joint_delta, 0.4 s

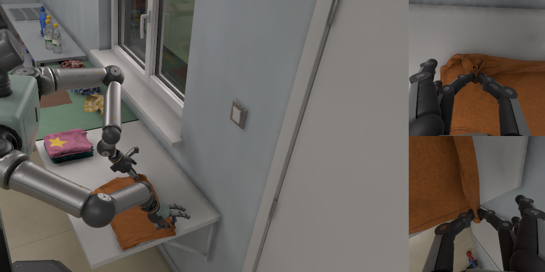R joints 77 27 -109 88 -35 -31 120, 648 -67 810, 52 19 -83, 78 27 56, 0, tips 0 -10 144, 23 77 145, 0 7 147, -23 77 145. L joints 90 28 -124 119 -74 -50 -65, 506 194 853, 55 19 -81, 33 -94 1, 0, tips 0 9 145, 23 -79 145, 0 -9 147, -23 -77 145. Torso joints 763. Base. Camera 467 -1229 2049, 19 81 -55, 98 -14 12

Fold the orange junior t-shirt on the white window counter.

R497514477524554475485500t500525486i500500500m500462473r500500500 L455452478490455446592500t500474485i500500500m500538474r500500500 T501 B500500500
